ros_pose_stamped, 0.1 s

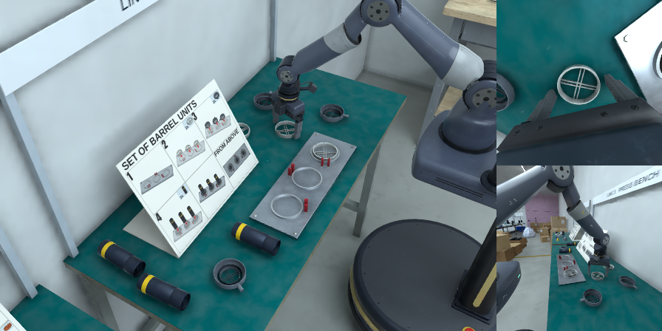R 590 126 19, 1 0 -100, -94 33 -1, 95. Base. Camera 1 1272 1069, 39 -61 -69, -84 -54 -1
pose: {position: {x: 0.5903, y: 0.1259, z: 0.0191}, orientation: {x: -0.580, y: 0.815, z: -0.001, w: 0.004}}
gripper: {position: 0.0954}
base: {forward: 0.0000, left: 0.0000, turn_left: 0.000}

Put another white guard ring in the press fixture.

pose: {position: {x: 0.5896, y: 0.1255, z: 0.0192}, orientation: {x: -0.580, y: 0.815, z: -0.001, w: 0.004}}
gripper: {position: 0.0644}
